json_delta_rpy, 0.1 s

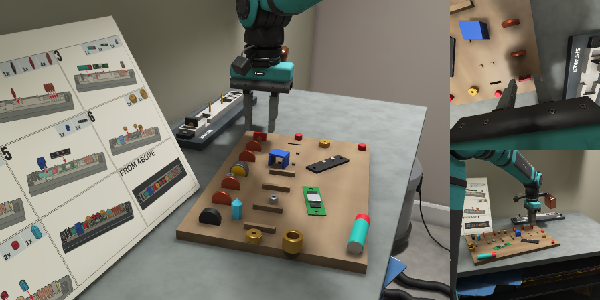R 697 -288 48, 0 0 -100, 92 39 0, 35. Camera 218 395 358, 58 -71 -40, -77 -64 1

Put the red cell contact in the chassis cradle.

{"arm": {"position": {"x": 0.0, "y": 0.0, "z": -4.8}}}
